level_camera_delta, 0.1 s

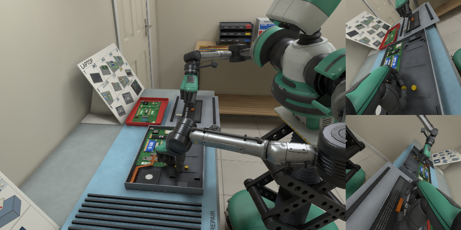R 80 481 1000, -1 100 0, -14 0 -99, 29, tips 16 16 107, 16 77 108, 6 43 74, -10 40 66, -22 39 60. L -1 516 610, 2 100 0, 35 -1 -94, 0, tips 18 -35 106, 19 -57 108, 6 -43 67, -9 -40 60, -21 -40 54. Base. Camera 1330, -1 47 88, 100 2 0

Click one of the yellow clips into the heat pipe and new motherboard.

R500500500500500500499t500500499i500500500m500500500r500500500l500500500 L500495500500500500499t501494498i501505497m500500497r500499498l500500498 B500500500
